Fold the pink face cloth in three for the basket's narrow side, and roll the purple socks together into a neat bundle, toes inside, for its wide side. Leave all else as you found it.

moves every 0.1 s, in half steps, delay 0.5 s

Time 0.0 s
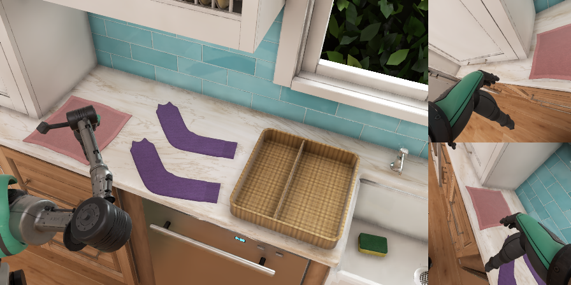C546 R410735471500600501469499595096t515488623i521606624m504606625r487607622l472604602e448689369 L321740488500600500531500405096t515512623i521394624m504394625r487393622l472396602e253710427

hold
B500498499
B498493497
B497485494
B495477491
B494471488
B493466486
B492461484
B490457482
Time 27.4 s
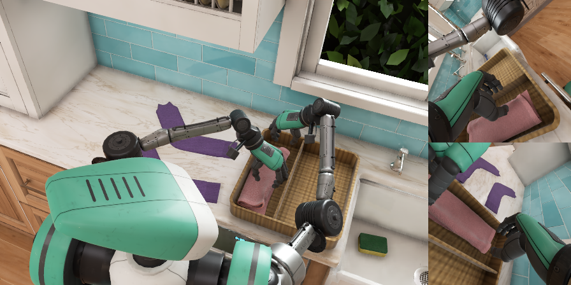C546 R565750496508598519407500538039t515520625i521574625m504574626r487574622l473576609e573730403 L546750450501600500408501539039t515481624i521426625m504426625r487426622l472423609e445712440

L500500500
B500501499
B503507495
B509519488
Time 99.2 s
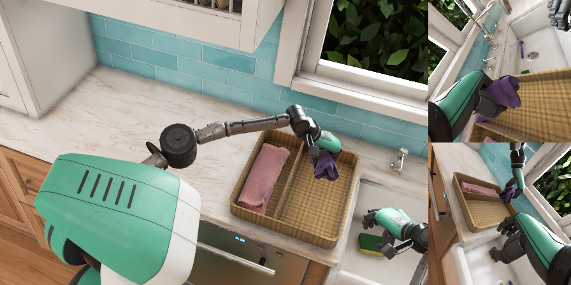C546 R613743399495598517470483594044t515517624i521577625m504576626r488577621l473579609e580736310 L590744459504600501401504486009t514474625i521450626m504450625r487451622l473451609e482702438

hold
hold
hold
hold
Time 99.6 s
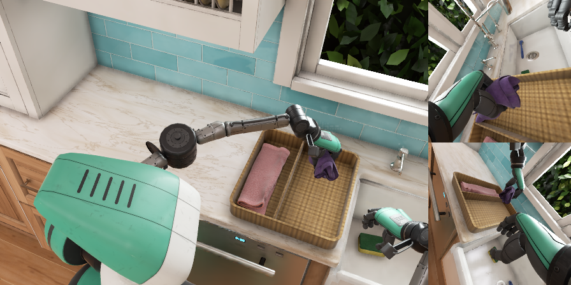C546 R612743399495599516470483594044t515517624i521577625m504576626r488577621l473579609e580737310 L590744460504600501401504486009t514474625i521450626m504450625r487451622l473451609e482702438

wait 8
L500512500
L500528500
L500552500
L501568502
L503580501
L503578501
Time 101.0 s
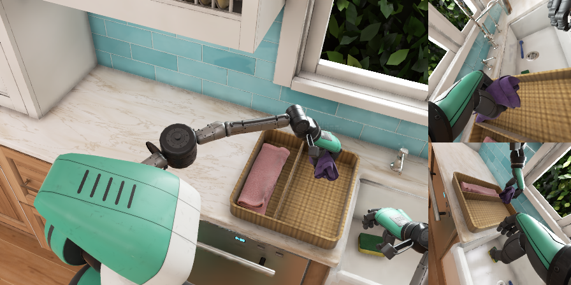C546 R613743399495598516470483594044t515517624i521577625m504576626r488577621l473579609e580736310 L590744459504600501401504486009t514474625i521450626m504450625r487451622l473451609e482702438

L500570500
L500558500m501504498l500499500
L500542500t502488498i500498500m500492501r499490502l496490502e504516495
L500526500t501511501i501472503m500471502r498472503l495470502e505510497
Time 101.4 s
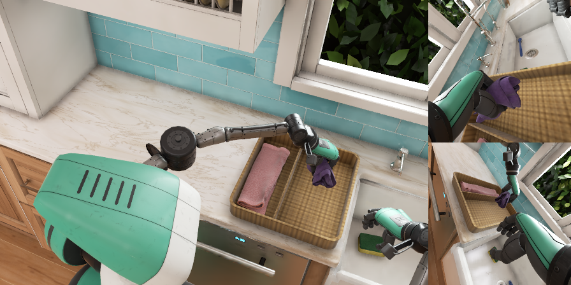C546 R613743399495598516470483594044t515517624i521577625m504576626r488577621l473579609e580737310 L590754460504600501401504486009t514474625i521450626m504450625r487451622l473451609e482707440

L500512500t501527500i500458501m500461501r498461501l498459499e502504499
Lt501530499i499462499m500464499r501465498l502467496
Lt501523498i499474496r503479497l503482495
Lt500508499i500486496m500491498r503489497l503491496
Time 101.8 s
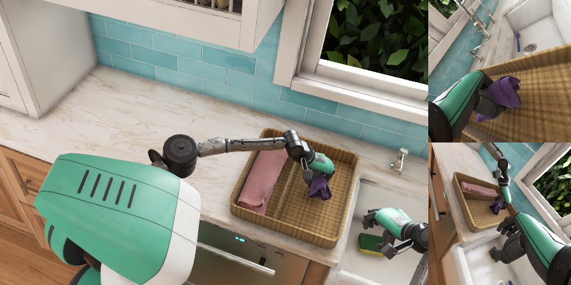C546 R613743399495599516470483594044t515517624i521577625m504576626r488577621l473579609e580737310 L591769460504600501401504486009t514474625i521450626m504450625r487451622l473451609e482715440

Li500489497
Lt500498500i500494498
Lt500497501m500501500r500502500l500497499
Lt500491501i500503501m500503500r500504500l500499500
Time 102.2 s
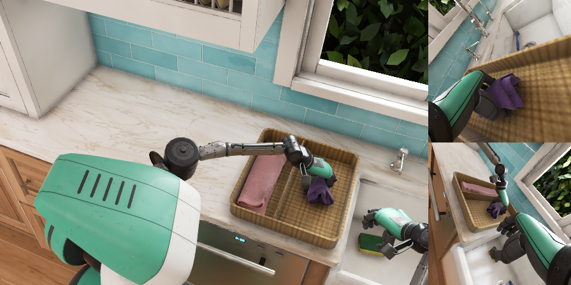C546 R613743399495599516470483594044t515517624i521577625m504576626r488577621l473579609e580737310 L591774460504600501401504486056t515490626i521422629m504418628r485419625l468416611e483716439

Lt500499500i501500500m500501500r500501500l499497499
Lt500494500i500503500m500501500r500502500l500501500
L500492500t500505499i500501499m500498500r500497500l500497499
L500482500
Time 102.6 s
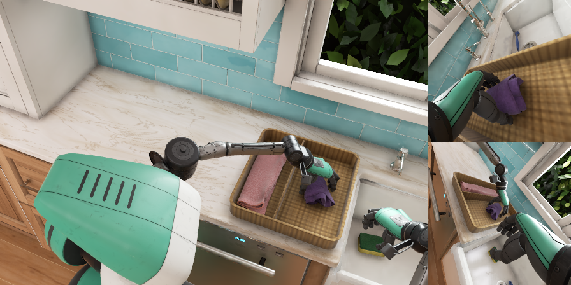C546 R613743399495598516470483594044t515517624i521577625m504576626r488577621l473579609e580737310 L591773460504600501401504486086t515504625i521401626m504403625r488403621l473407608e483716439

L499468498l500498499
L499454498l500499500
L497438495
L494428490
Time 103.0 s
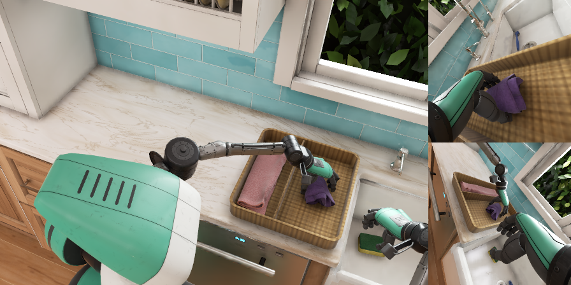C546 R613743399495598516470483594044t515517624i521577625m504576626r488577621l473579609e580737310 L591773460504600501401504486080t515499625i521402626m504405625r488405622l472405607e483716439

L486418485
L480408479498500501500e477442512
L478406476e475442508
L478410476e477448505
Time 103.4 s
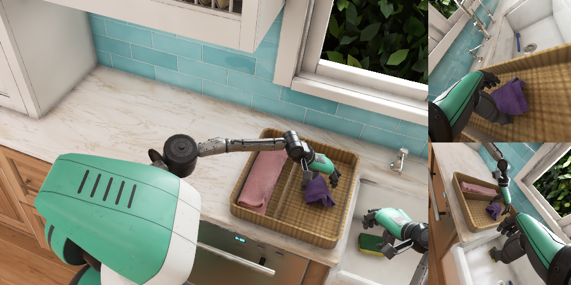C546 R613743399495598516470483594044t515517624i521577625m504576626r488577621l473579609e580737310 L591767460504600501401504486084t515503624i521403625m504404625r488403622l472403606e482713440

L483428480
L489452486
L493478492
L497492499
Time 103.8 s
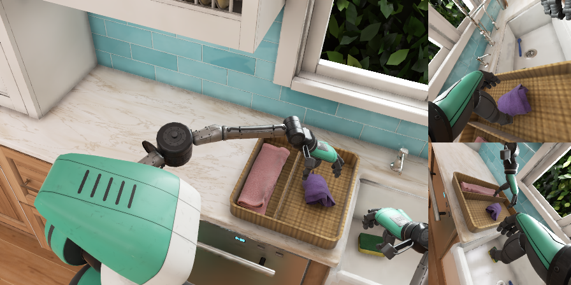C546 R613743399495598516470483594044t515517624i521577625m504576626r488577621l473579609e580737311 L588750457504600501401504486084t515503624i521403625m504404625r488403622l472402606e479703442

hold
hold
hold
hold
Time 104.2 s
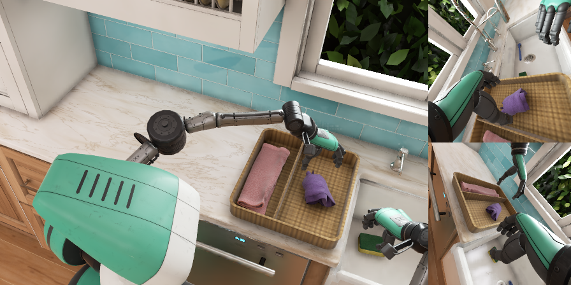C546 R612743399495598517470483594044t515517624i521577625m504576626r488577621l473579609e580736310 L584734452504600500401504486084t515503624i521403625m504404625r488403622l472402606e475695443

hold
hold
hold
hold
